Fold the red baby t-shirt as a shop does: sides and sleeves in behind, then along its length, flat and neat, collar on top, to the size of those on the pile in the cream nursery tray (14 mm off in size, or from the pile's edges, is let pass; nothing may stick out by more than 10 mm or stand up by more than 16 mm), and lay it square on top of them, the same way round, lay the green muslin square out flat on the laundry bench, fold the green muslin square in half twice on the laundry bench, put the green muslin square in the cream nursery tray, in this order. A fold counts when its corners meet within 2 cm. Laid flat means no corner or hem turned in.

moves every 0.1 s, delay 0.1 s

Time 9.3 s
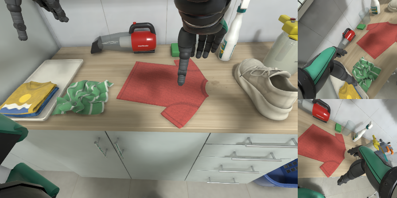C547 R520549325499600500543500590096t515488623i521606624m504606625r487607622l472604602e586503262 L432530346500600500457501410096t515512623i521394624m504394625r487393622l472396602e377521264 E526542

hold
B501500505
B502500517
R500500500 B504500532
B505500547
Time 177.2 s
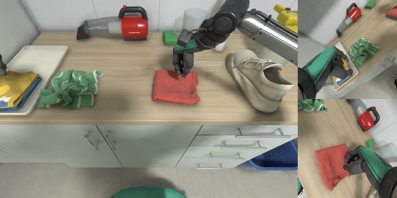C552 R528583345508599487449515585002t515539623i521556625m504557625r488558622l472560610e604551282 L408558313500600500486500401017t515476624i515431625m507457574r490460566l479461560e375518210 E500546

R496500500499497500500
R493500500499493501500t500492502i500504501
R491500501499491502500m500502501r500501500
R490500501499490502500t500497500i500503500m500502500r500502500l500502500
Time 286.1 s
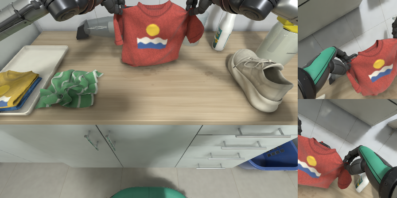C552 R532545373474580554492443582000t515542622i524555624m506554624r490543556l478542551e612540276 L476545373525580554493557418000t517455622i524443625m506446624r490457556l478458551e393545282 E500546

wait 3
R500495501502499500500 L500495501502501500500
R500490502503497500500 L500490502503503500500
R501487503504496500500 L499487503503504500500
R501486503504496501500 L499486503504504500500
R501485504504496501500 L500485504505504500500
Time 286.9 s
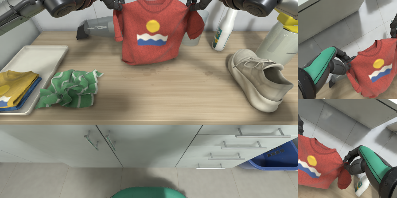C552 R532541374472578556489440579000t515542622i524555624m506554624r490543556l478542551e613539275 L476542374527579555490560420000t517455622i524443625m506446624r490457556l478458551e393544281 E500546

R501484505505495500500 L500485505505505500500
R500484507505494500500 L499484506505506500500
R501484508505494500500 L499484508505506500500
R501484508506494500500 L500484509506506500500
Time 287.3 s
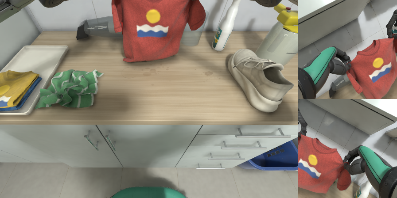C552 R532535377468574559484435574000t515542622i524555624m506554624r490543556l478542551e613538275 L476535376531575559484565426000t517455622i524443625m506446624r490457556l478458551e392543281 E500546

R501485509506494500500 L500484509506506499500
R500485510506494500500 L499485510506506499500
R500485511506494500500 L499485511506506500500
R501486513505494500500 L499486512505506500500e501490503
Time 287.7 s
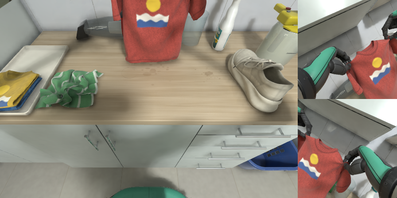C552 R532528381462569562477429566000t515542622i524555624m506554624r490543556l478542551e612536276 L476528381537569562478571433000t517455622i524443625m506446624r490457556l478458551e392541282 E500546

R501487514504494501500 L500486514505506500500
R501487516504494501500 L499487516504506500500
R501487518504494500500e493485508 L499487517503506499500
R501488518503495500500 L499489518503506499500
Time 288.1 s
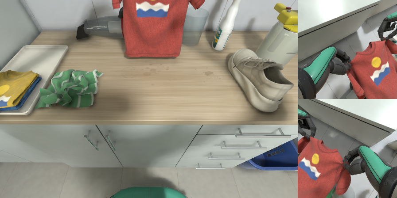C553 R532522387456565562472424559000t515542622i524555624m506554624r490543556l478542551e610533279 L476522387543565563472576441000t517455622i524443625m506446624r490457556l478458551e394536284 E500546

R501490518503495500500 L499491518503505500500
R501495517503496500500 L499494518503503500500
R501498516502498501500 L500497516502502500500
R500500515501499500500 L500500515501501500500
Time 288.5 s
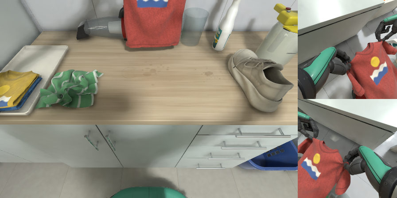C552 R532518395452562562467422553000t515542622i524555624m506554624r490543556l478542551e606530284 L476518395548562562468578446000t517455622i524443625m506446624r490457556l478458551e397532287 E500546

R500500514 L499500514
R500499513 L499500512
R500501512 L500500511
R500501510 L500501511
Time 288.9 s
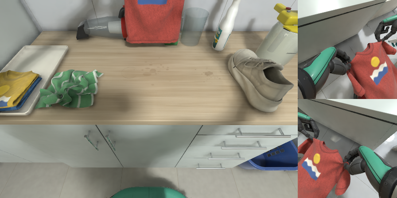C552 R532518402451562561467422552000t515542622i524555624m506554624r490543556l478542551e601532288 L475518401548562562467578447000t517455622i524443625m506446624r490457556l478458551e401532290 E500546

R501501509 L500502510
R501501508 L500502508
R500502507 L500501507
R500501504 L500500504
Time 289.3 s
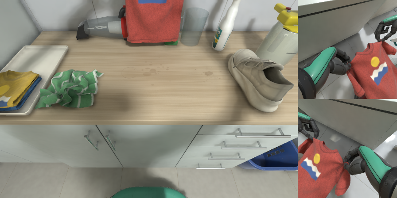C552 R532518406451562561467422552000t515542622i524555624m506554624r490543556l478542551e597534291 L475519405548562562468578447000t517455622i524443625m506446624r490457556l478458551e405533293 E500546

hold
hold
hold
hold
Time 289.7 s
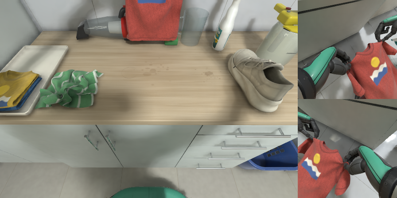C552 R532519407451562562467421552000t515542622i524555624m506554624r490543556l478542551e596534292 L476519407548562562468579447000t517455622i524443625m506446624r490457556l478458551e406533294 E500546

hold
hold
L500499499
hold
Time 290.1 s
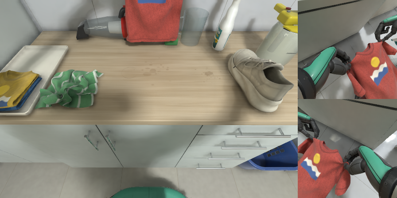C552 R532519407451562562467421552000t515542622i524555624m506554624r490543556l478542551e596534292 L476519407548562562468579447000t517455622i524443625m506446624r490457556l478458551e406533294 E500546

hold
hold
L499499500
hold
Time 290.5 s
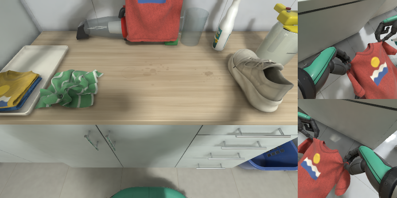C552 R532519407451562562467421552000t515542622i524555624m506554624r490543556l478542551e596534292 L476519406548562562468579447000t517455622i524443625m506446624r490457556l478458551e406533294 E500546

hold
hold
hold
hold
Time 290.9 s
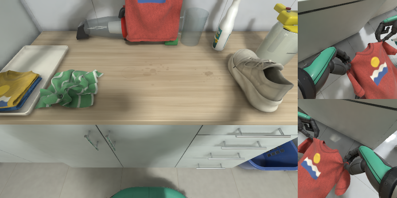C552 R532519407451562562467421552000t515542622i524555624m506554624r490543556l478542551e596534292 L475519407548562562468579447000t517455622i524443625m506446624r490457556l478458551e406533294 E500546

hold
hold
hold
hold
hold
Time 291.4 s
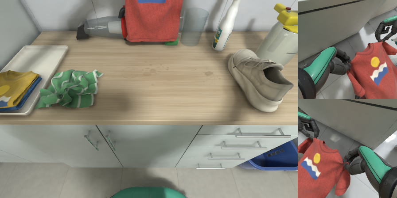C552 R532519407451562562467421552000t515542622i524555624m506554624r490543556l478542551e596534292 L475519407548562562468579447000t517455622i524443625m506446624r490457556l478458551e406533294 E500546

R500502499 L500502499e499498500
R500504499 L500504499e498498499
R500505499 L500505498
R500506498499500500500 L500507498499500500500
R500508497t502513495 L500509497
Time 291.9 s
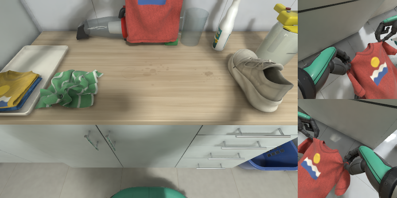C552 R532520407451562562467421552000t515542622i524555624m506554624r490543556l478542551e596535292 L475520406548562562468579447000t517455622i524443625m506446624r490457556l478458551e405533293 E500546

R500510496499500499500 L501509496499501501500
R501510495499500499500 L501510495
R501510494m500493497 L501511494499500501500
R501512493499500499500e508500494 L501512493
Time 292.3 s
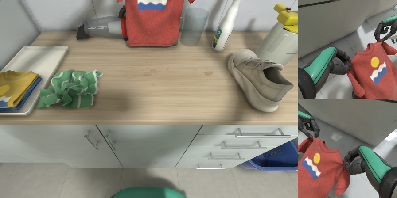C552 R532525405452563561466423554000t515542622i524555624m506554624r490543556l478542551e598536290 L476525405548563561466578446000t517455622i524443625m506446624r490457556l478458551e404534292 E500546

R501513492498499499500i498492497e508499494 L501512493499500501500
R501514490498499499500t502514495 L501515491498500501500
R500516488498500499500 L501515488497500501500
R501517484497500498500 L501517484497500502500
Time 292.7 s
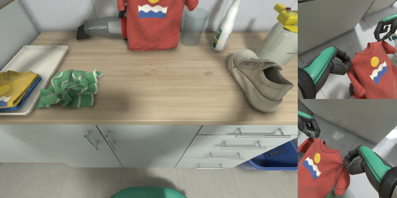C552 R533531402452565559465424555000t515542622i524555625m507554624r490543556l478542551e601536287 L476531402547565560466576445000t517455622i524443625m506446624r490457556l478458551e401535290 E500546

R501518481497500498500i498491497 L501518480497500502500
R501519478497500498500m499492496 L501520477497501502500i498510496
R501520476497500498500 L501521476497501502500
R500521474497499499500t502515494 L502521475497500501500
